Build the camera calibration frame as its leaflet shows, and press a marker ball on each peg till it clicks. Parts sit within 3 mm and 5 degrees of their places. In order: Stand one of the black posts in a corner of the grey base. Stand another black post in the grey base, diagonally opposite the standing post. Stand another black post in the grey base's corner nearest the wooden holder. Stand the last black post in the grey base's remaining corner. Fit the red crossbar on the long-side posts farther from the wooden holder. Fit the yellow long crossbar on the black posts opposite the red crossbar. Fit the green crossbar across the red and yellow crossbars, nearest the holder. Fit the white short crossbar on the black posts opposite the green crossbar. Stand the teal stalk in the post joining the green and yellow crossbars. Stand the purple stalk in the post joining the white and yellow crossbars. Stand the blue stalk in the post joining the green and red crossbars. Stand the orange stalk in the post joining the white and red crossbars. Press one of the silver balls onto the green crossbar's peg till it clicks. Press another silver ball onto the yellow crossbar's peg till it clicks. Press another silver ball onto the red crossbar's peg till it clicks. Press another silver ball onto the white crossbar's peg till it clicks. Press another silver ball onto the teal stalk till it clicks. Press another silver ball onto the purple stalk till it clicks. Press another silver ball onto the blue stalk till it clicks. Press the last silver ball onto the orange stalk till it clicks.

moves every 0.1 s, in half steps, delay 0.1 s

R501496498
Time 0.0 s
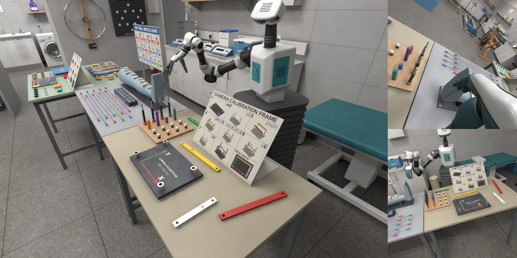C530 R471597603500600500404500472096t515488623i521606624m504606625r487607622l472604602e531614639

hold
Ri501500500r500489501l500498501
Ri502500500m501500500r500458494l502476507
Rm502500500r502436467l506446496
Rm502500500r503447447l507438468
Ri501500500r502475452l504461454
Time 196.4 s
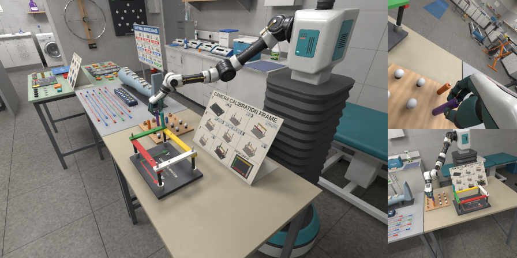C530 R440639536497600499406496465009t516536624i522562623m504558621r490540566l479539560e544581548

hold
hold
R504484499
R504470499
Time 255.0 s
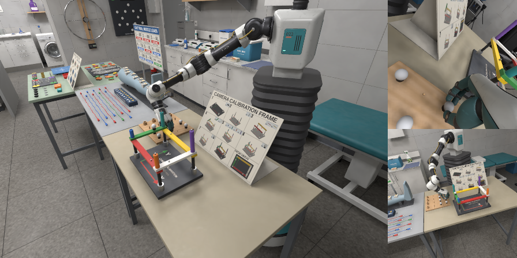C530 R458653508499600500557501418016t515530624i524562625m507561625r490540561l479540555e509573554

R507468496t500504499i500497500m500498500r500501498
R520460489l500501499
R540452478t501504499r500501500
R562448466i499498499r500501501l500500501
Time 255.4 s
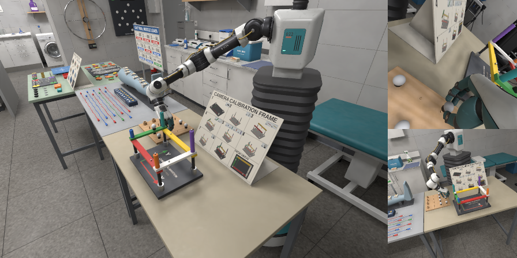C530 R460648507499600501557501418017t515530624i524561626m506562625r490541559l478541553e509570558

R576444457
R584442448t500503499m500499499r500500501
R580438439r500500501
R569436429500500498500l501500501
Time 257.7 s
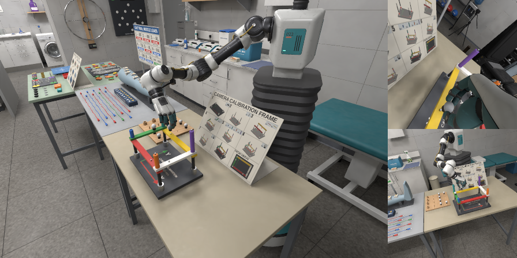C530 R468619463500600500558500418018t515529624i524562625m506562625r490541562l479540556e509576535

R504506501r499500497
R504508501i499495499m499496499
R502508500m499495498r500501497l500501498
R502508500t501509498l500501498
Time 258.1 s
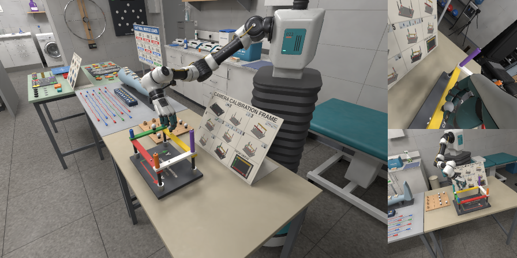C530 R468621463500600500558500418016t515530624i524561626m506561625r490541559l478540554e509576535

R502506500r500501497
R502506501l500501498
R502508501
R504508501
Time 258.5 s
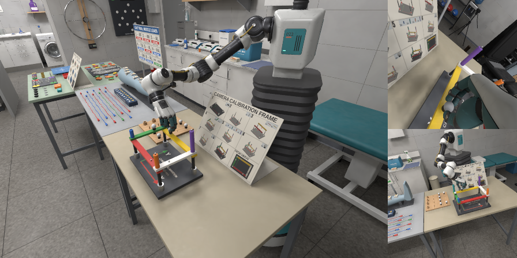C530 R468623463500600500558500418016t515530624i524561626m506561625r490542556l478542552e510577534

R504506501
hold
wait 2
R502498500t501512497i499493498m500495498r500501500
R502502500t502519494i498490497m500492497
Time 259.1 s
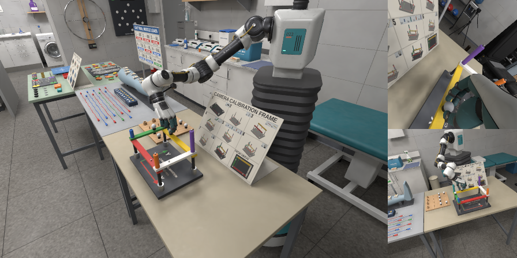C530 R468624463500600500558500418016t515530624i524561626m506561625r490542556l478542551e510578534

R502504501t502521493i498489496m500490496
R504506501t502523492i498488496
R504508501t503525490i498487495m500489495
R502512501t503528488i497486494m499488494
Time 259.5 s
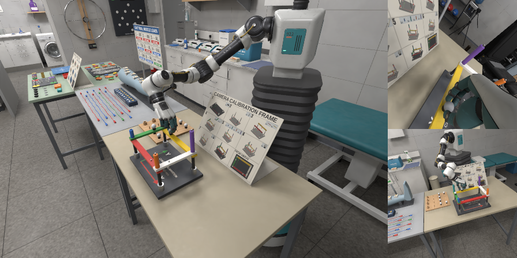C530 R468625463500600500558500418015t515531624i524560625m506560625r490543556l478542551e510578534

R502514501t503529488i497485494m499487494
R502516501
R502518501
R502520501
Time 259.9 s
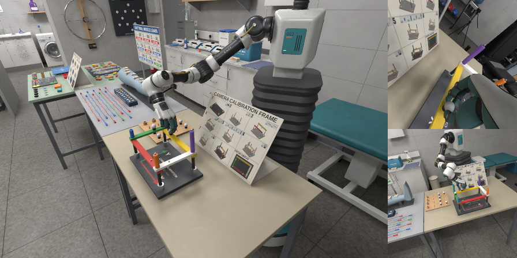C530 R468625463500600500558500418014t515531624i524560625m505560624r490543556l478542551e510578533

R502520500
R504522499
hold
hold
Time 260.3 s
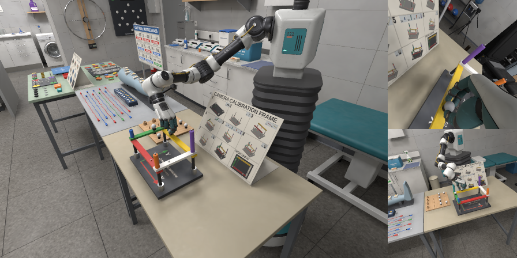C530 R468625463499600500558500418014t515531624i525560625m505560624r490543556l478542551e510578533

R502514501t502515495i498493497m500493497
R502508501t500501500i500499500m500499500
R502502501t500498500i500502500m500502500
R504498499t500496500i500504500m500504500
R504494499t500491500i500512500m500511500r500499502l500499501
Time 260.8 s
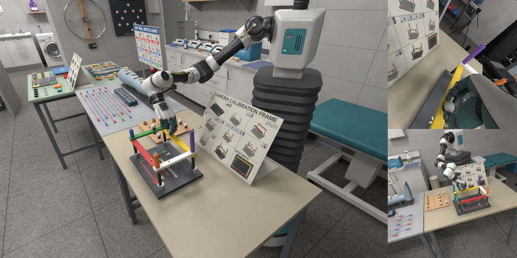C530 R468626463500600500558500418018t515529624i525562625m505561624r490543556l478542551e510578533

R504488501t500482500i501519500m500519501r500500504l501498505
R504478501t500486500i499516500m501516501r500499504l500499503
R504470501t500492500i499508500m501509501r500497504l501498505
R502456501t500499500r500498504l501499504
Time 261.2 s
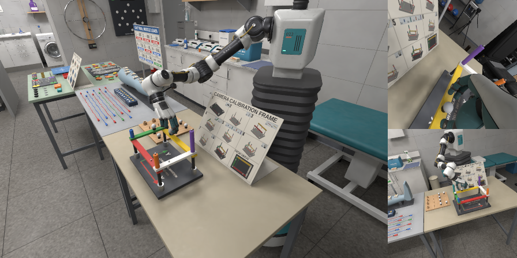C530 R468623463500600500558500418051t515513624i524580625m506579625r490542560l478540555e510578534

R499444502r500499505
R485428506500506500500l500500502
R471418507500512500500r500500502l500500501
R448414515500516500500r500500501l500500501
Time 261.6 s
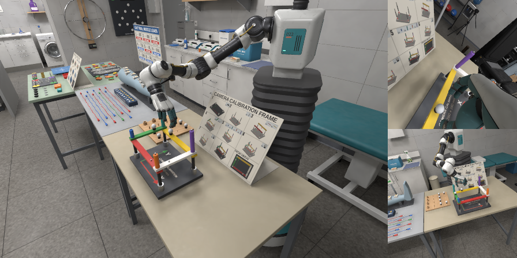C530 R466612464500600500556500417051t515514624i524580625m506580626r490540565l479539559e507574536

R432418523500518500500
R423432539500520500500
R425450554500520500500
R435480572500520500500
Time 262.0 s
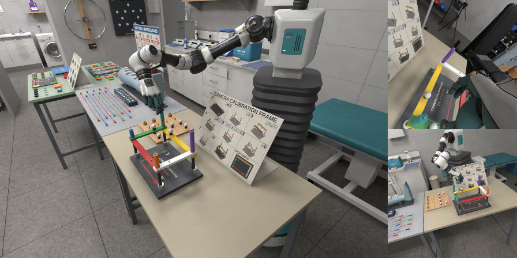C530 R452598469500600500545500411051t515514624i524580625m506580626r490540566l479539560e502565535

R450512582500520500500
R473550581500520502500
R491576570500520502500
R504592557500520500500
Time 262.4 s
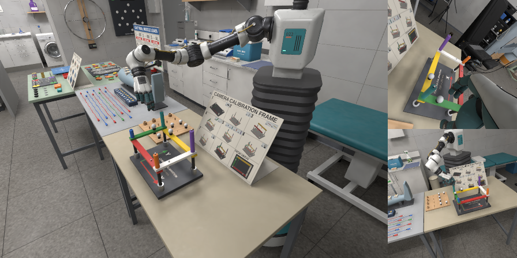C530 R443603484500600500532500405051t515514624i524580625m506580626r490540566l479539560e500559544

R508596550500518500500
R511600545500518500500
R512600542500520500500
R513596538500520500500
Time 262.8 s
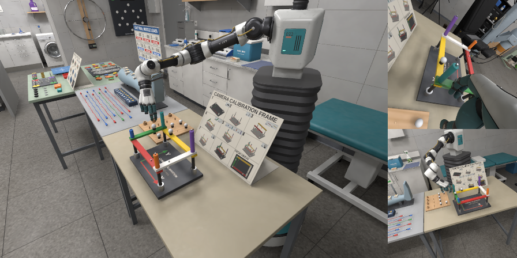C530 R444623493501600500520500402051t515514624i524580625m506580626r490540566l479539560e503559556

R512588534500518502500
R510572524500512502500
R508554517500508500500
R506538507500504500500
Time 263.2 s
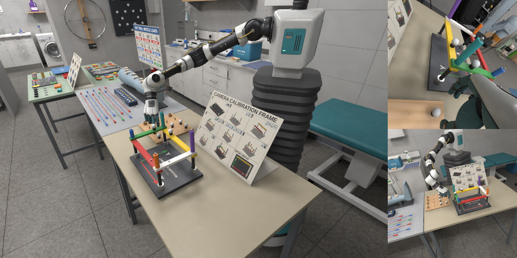C530 R445640500501600500510500400051t515514624i524580625m506580626r490540566l479539560e506564560

R504526501
R504512499
hold
hold
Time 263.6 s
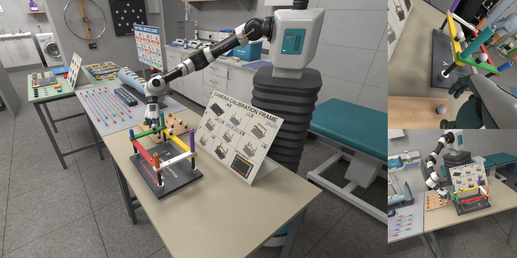C530 R446645500501600500508500400051t515514624i524580625m506580626r490540566l479539560e508568557

R502496500
hold
hold
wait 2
R506510499t500506500i500494500m500494500
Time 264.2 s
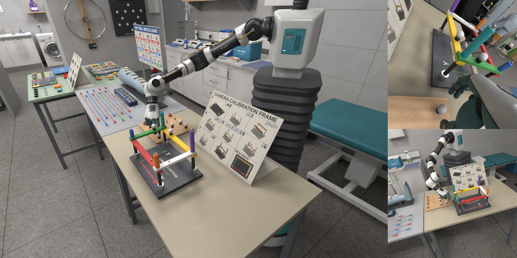C530 R445645500501600500508500400051t515514624i524580625m506580626r490540566l479539560e508569557

R506524499500500502500t500512500i500488500m500488500
R506534499t500512500i500488500m500488500
R504534499t500511500i500488500m500487500
R504524499t500509500i500495500m500494500
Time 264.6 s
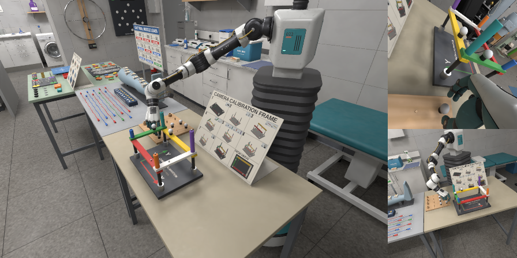C530 R446649500500600500509500400032t515523624i524570625m506570626r490540566l479539560e509572554

R504514499t500502500i500495500m500495500
Rt500503500i500497500
Rt500503499m500497499
Rt501511497i499496499m500494498r500500498l500500498
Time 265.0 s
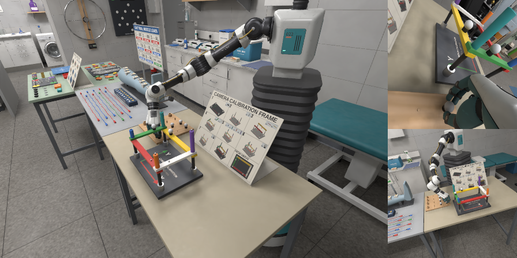C530 R446653500500600500509500400019t515529624i524563625m506563626r490540566l479539560e509574551

Rt501513496i499495498m500494497r500500497l501500497
Rt501514496i499493498m500492497
Rt501512497r500500497l501501497
Rt501511497i499494498r500500497
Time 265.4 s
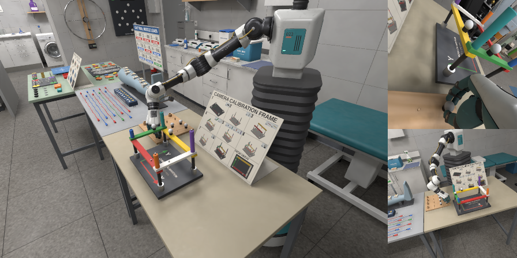C530 R446654500500600500509500400016t515531624i524562625m506562625r490540563l479539557e509574551

R504490499t501509498i499496499m499495498l500500498
R504478501t500507498i499497499r500500497l500500498
R501462496500502500500t500505499i499498500m500497499l500500498
R497448488500506500500r500501498l500501498
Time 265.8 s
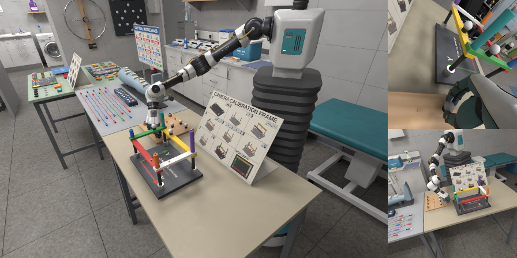C530 R446652500500600500508500400016t515530624i524562625m506561625r490540560l479540554e509574552

R491432473498512500500t500504499i500498499m500498499l500501499
R488416458500518500500t500504499r499501500l500500501
R483404447500522500500i500499499r499501501
R481398439500524500500r500500502
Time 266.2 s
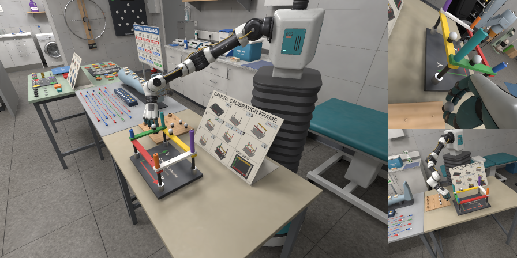C530 R444641495500600500501500400017t515530624i524562625m506562625r490541558l479541553e507568557

R480398437498524500500t500503499m500498500l500500501
R481398433498524500500
R482404426500524502500r500500501l501500501
R484414417500524500500i500499500r500500501
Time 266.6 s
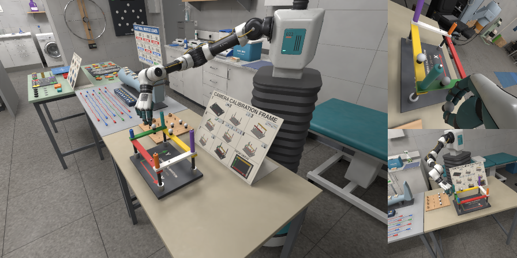C530 R439621483500600500485500401018t515529624i524562625m506562626r490541560l478540554e504564555

R489428406500524500500
R495444396500524500500t500503500r500500501l500500501
R503462386500524502500
R510480382500524502500
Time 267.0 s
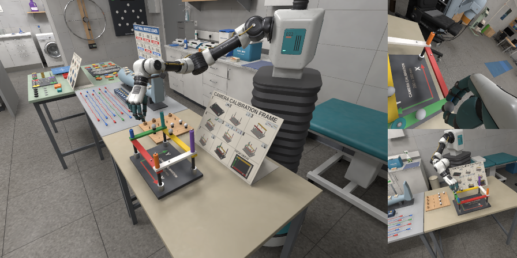C530 R436607466501600499469500405018t515529624i524562625m506562626r490541561l479540555e505570538

R520496382500524502500
R529506384500524502500
R538514386500524502500
R547520392500522502500
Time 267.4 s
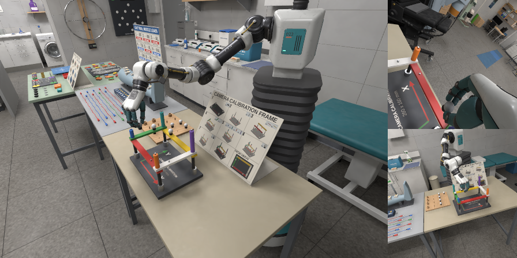C530 R439605443500600499454500411018t515529625i524562625m506562626r490541562l479540556e511573512

R554526400500522502500
R557530406500522502500
R547532425500518502500
R535536448500514502500
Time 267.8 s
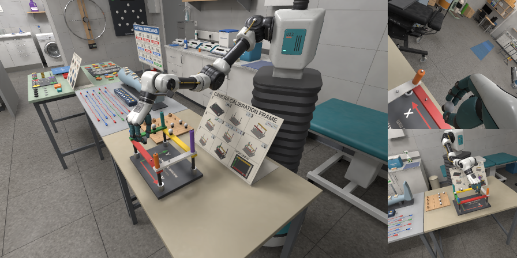C530 R448610422500600500441500419018t515529625i524562625m506562626r490541562l479540556e521574494

R519534475
R511532493
R504520501
R503510503
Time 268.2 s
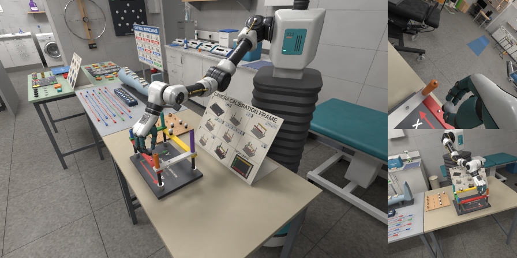C530 R452617415500600500436500423018t515529625i524562625m506562626r490541562l479540556e526574488

R502500501
hold
R504496501
Rt500505499m500497499r500500501
R504500501t500509497i499496499m500495498r499500500
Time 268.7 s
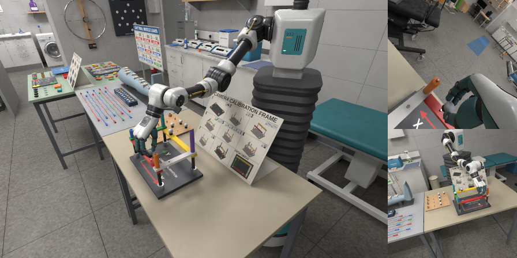C530 R452619415499600500436500423018t515529625i524562625m506562626r490541562l479540556e526574488

R503504503t500514496i499494499m500493497r500501498l500500498
R503506503i499494498r500500497
R503506503t501514496i499493498m500492496
R504506501r500501497l501501498
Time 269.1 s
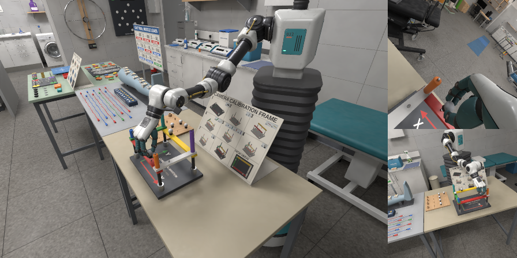C530 R452620415499600500436500423016t515531624i524562625m506562626r490541560l478540555e527575488

R504508501r500501497l501501498
R504506501
R503506503r499501498l500501498
R503506503
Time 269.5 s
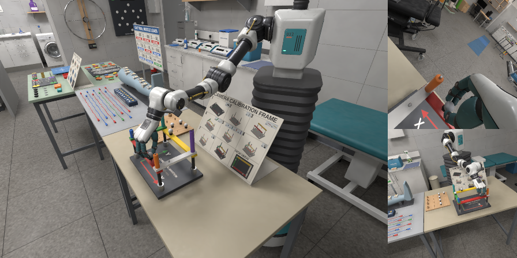C530 R452622415499600500436500423016t515531624i524561625m506561625r490542557l479541552e527575488

R502506501
R502502501
hold
hold
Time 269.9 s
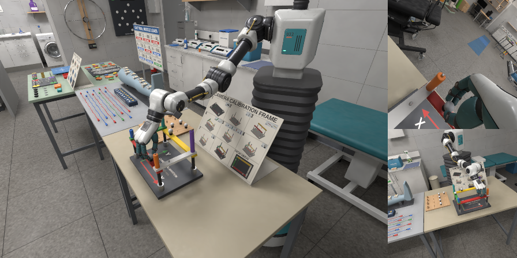C530 R452624415500600500436500423016t515531624i524561625m506561625r490543556l478542551e527575488

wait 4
R502498501t502522492i498490496m499489495
R502500501t503530488i497486495m499485493
R502502501
R505504503t504530488m499485493
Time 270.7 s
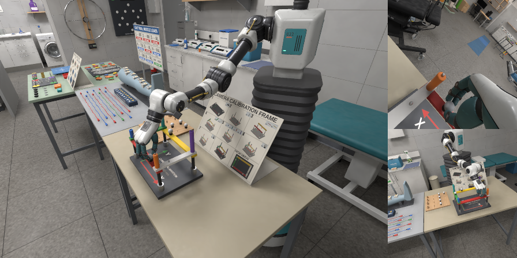C530 R452625415499600500436500423014t515531624i524561625m506561625r490543556l478542551e527575488

R505506503
R503510503
R503514503
R503516503
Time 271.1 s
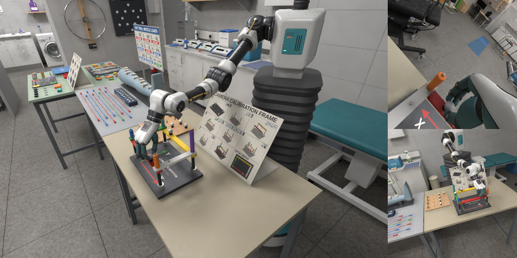C530 R452625415499600499436499423014t515532624i523561625m505561625r490543556l478542551e527574488

R505518503
R505520503
R505522503
hold
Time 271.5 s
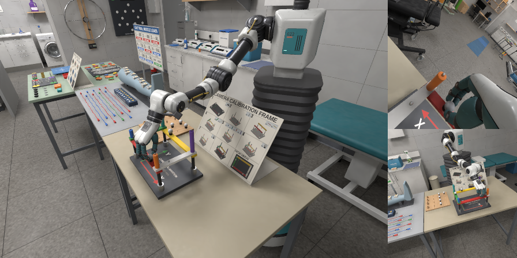C530 R452625415499600499436498423014t515532624i523561625m505561625r490543556l478542551e527574487

R503522503
hold
hold
hold
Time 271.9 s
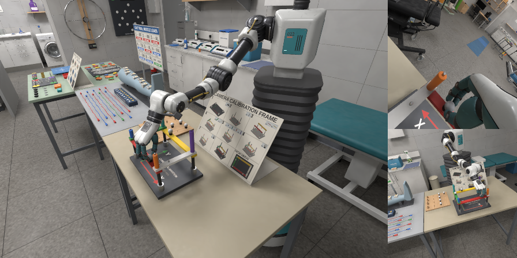C530 R452625415499600499436498423014t515532624i523561625m505561625r490543556l478542551e527573487

R505516505t502515495i499493498m500492497
R505510505t499500500i500499500m500499500
R505506503t500498500i500502500m500502500
R505502503t500496500i500504500m500504500
R505498503t500491500i500511500m500511500r500499502l500499501
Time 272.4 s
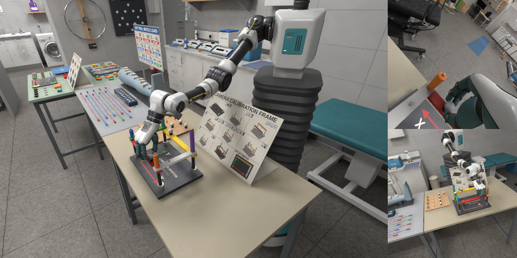C530 R452625415499600500436499423017t515529624i524562625m505561625r490543556l478542551e527574487

R504488501t500483500i500519500m500518500r500498504l500500503
R505476503t500486500i500514500m501515500r500499503l500499503
R503466503500502500500t500492500r500499506l501498506
R498456509500504500500
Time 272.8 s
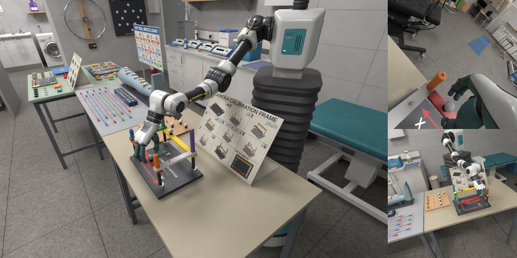C530 R452625415499600500436500423048t515516624i524579625m505577625r490541559l478542553e527575488

R490452517500508500500r500499505l500499503
R469456543500518500500l500500502
R448462566500530500500r500500502
R434470584500538500500
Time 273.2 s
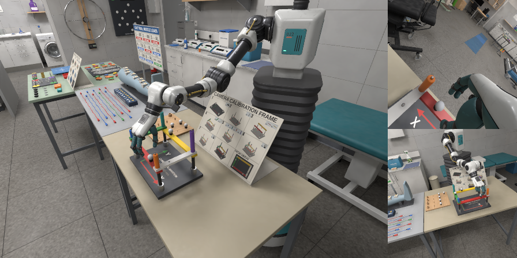C530 R449617419499600500432500427052t515514624i524580625m506580625r490540565l478540558e525575490

R432474591500540500500l501500501
R437476596500540500500
R442476601500542500500
R454480604500542500500
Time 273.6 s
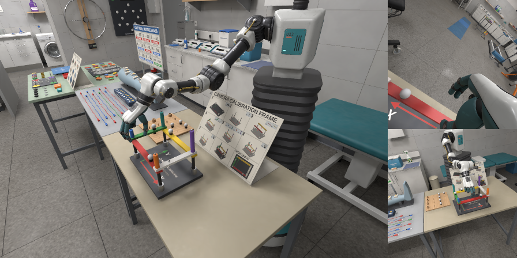C530 R436612436500600500415500447052t515514624i524580625m506580625r490540566l479539559e519575499

R461484609502540500500
R472488614502540500500
R481490616500540500500
R494496617500540500500
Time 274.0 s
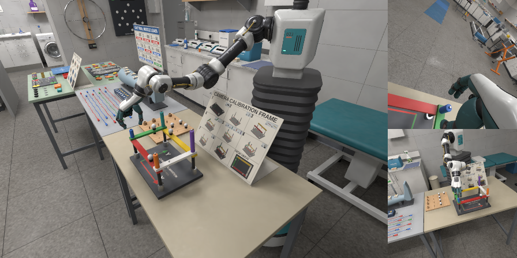C530 R427610457500600500404500473052t515514624i524580625m506580625r490540566l479540559e514577511

R504502618500540500500
R514512616502540500500
R523522612501540498500
R532534605500542498500
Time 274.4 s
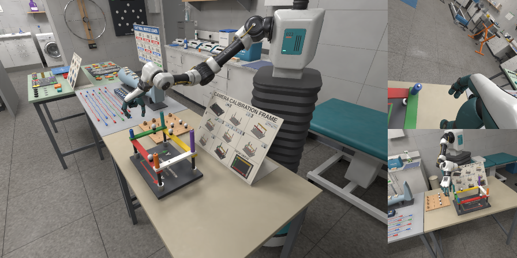C530 R427611479500600500400500500052t515514624i524580625m506580625r490540566l479540559e512580533

R539544600500542498500
R547554591500540500500
R552560586500540500500
R557564581500540498500
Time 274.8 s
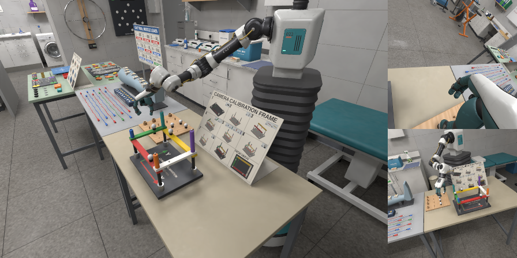C530 R434620499500600499404500527052t515514624i524580625m506580625r490540566l479540559e512577554

R556566575500542498500
R554564569500540498500
R551564564501536498500
R539556550502528500500
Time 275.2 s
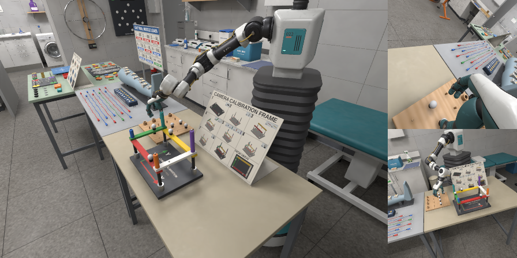C530 R444633514501600499415501552052t515514624i524580625m506580625r490540566l479540559e515574566

R527548533502520500500
R514536515500512500500
R505528505
R502514500500500500500
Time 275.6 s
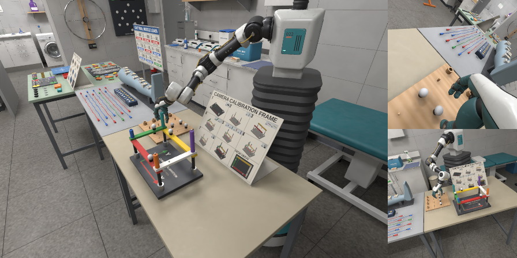C530 R450643522501600499424501565052t515514624i524580625m506580625r490540566l479540559e520579568

R501504498
hold
hold
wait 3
R501498496
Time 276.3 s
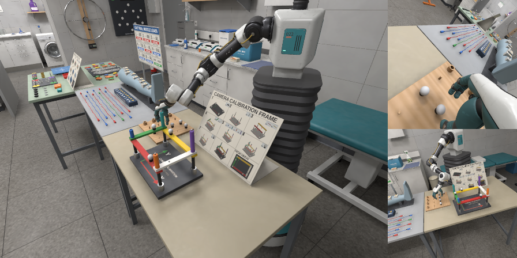C530 R450645522501600499424501565052t515514624i524580625m506580625r490540566l479540559e521581567

hold
hold
hold
R501510498t500512500i500488500m500488500
R501524496502500501500
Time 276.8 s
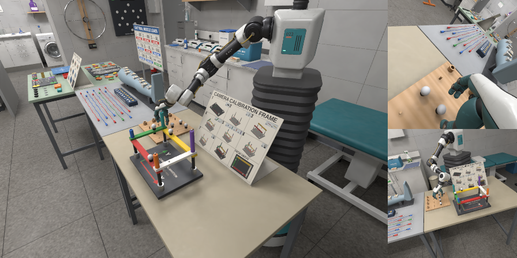C530 R450646521501600499424501565052t515514624i524580625m506580625r490540566l479540559e521581567

R501534496t500512500i500488500m500488500
R501532498t500510500m500490500
R502522500t500505500i500495500m500495500
R502512500i500495500m500495500
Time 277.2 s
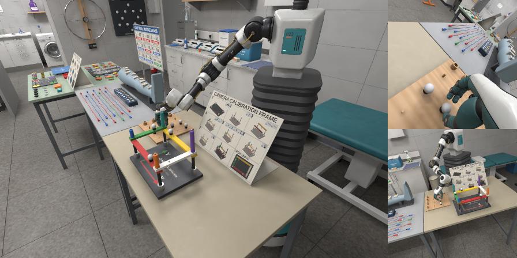C530 R450652521501600500424500565025t515527624i524567625m506566625r490540566l479540559e525587562

R501504498t501500500i500499500m500499500
Rt501507498i500498499m500497499r500500499l500500499
Rt502516495i499494498m500493497r500500497l500500497
Rt502517494i499493497
